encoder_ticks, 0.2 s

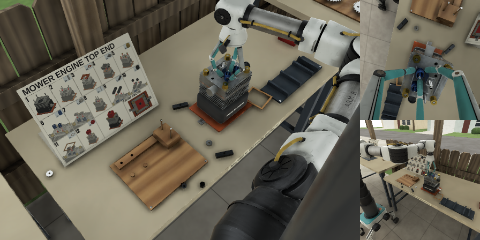R joints 45 92 -45 100 89 -88 28, 419 -645 214, 1 -2 -100, 94 -33 2, 28, tips 0 -20 199, 18 10 199, -18 10 199. Torso joints 400. Base. Camera 8 103 1024, 40 -48 -79, -77 -64 0
2558,3092,1533,3185,3064,1045,2365,28,0,-20,199,18,10,199,-18,10,199,400,0,0,2048

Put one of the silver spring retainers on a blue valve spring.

2574,3094,1551,3190,3071,1012,2364,29,0,-22,199,19,11,199,-19,11,199,400,0,0,2048
